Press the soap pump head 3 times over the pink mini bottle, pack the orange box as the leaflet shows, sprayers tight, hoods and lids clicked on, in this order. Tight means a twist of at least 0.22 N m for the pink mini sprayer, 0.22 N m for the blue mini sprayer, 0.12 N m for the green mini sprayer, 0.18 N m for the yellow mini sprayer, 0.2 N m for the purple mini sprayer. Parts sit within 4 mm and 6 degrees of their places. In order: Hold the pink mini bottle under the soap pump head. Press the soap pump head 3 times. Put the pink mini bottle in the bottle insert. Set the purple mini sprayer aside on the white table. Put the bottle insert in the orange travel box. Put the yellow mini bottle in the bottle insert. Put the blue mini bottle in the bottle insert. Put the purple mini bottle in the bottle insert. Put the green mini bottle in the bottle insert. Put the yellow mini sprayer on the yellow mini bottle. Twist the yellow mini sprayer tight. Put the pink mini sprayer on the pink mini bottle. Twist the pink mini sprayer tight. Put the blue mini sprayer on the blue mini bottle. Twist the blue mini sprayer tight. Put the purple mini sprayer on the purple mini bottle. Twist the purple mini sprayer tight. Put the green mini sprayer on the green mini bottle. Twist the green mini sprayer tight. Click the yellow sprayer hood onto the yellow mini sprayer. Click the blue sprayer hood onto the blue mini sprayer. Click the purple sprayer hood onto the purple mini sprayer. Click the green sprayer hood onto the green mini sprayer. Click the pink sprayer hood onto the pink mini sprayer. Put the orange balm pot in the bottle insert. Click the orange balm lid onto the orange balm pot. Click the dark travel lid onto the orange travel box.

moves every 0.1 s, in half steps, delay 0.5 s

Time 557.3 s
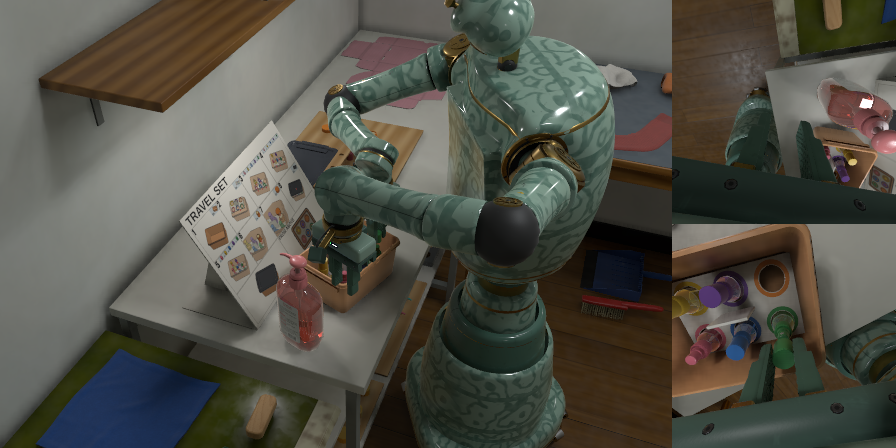C539 R518757548501600500566499575020e500708619 L498721474500600500428500569029e554652429

R500516500
R502514501
R502516501
hold
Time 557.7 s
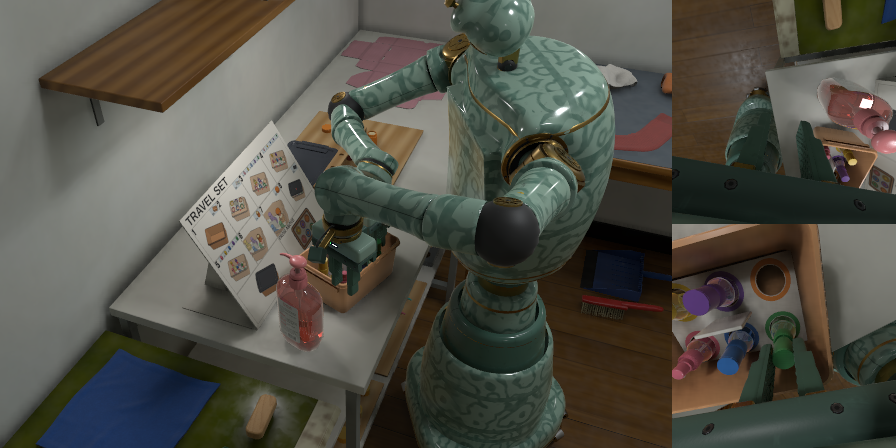C539 R518763548501600500566499576020e503714619 L498720474500600500428500569029e554652429

hold
hold
hold
hold
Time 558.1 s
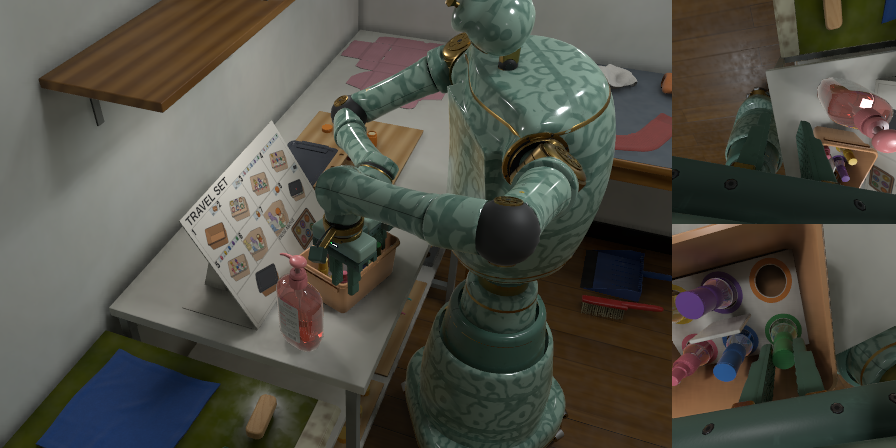C539 R518765548500600500566500576020e504715619 L498720474500600500428500569029e554652429

hold
hold
hold
R502514501
